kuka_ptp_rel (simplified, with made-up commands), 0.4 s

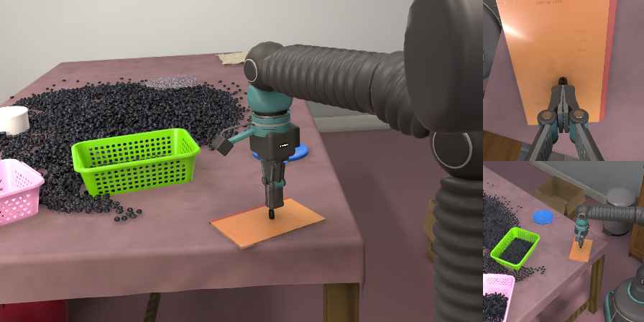R joints 12 -4 96 0 87 95, 451 -81 38, 0 0 -100, 96 -29 1, 0. Torso joints 109. Camera -177 614 465, 67 -66 -35, -72 -69 -6

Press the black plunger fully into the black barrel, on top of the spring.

PTP_REL {A1 0.00, A2 -0.04, A3 0.68, A4 0.00, A5 -0.63, A6 -0.01}
